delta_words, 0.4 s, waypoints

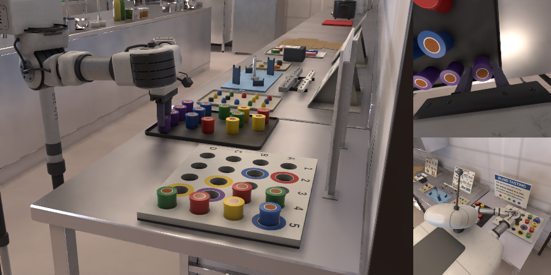R -125 443 1368, -1 100 0, -30 0 -95, 42. Base. Camera 487, 1 34 94, 100 -2 0

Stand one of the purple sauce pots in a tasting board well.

R right 6 up 56 near 17 tipright 1 close 10 B499500500
